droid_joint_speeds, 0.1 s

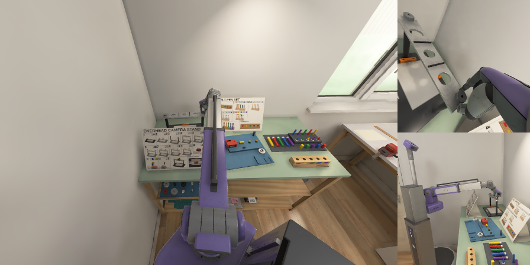R joints 53 95 225 22 -65 -38, 579 -588 1047, 0 0 -100, 94 -34 0, 6, tips 10 29 123, 20 65 123, 7 34 81, -8 30 75, -17 32 65. Torso joints 683. Base. Head -49 44. Camera 11 107 1668, 48 -54 -69, -75 -66 0

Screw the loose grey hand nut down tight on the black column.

[0.00, 0.00, 0.000, 0.00, 0.00, 0.00, 1.00, -0.017, -0.080, 0.017, -0.021, 0.083, 0.016, 0.000, 0.000, 0.000, 0.000, 0.000, 0.000, 0.000, 0.000, 0.000, 0.000, 0.000, 0.000, 0.00, 0.00, 0.00]
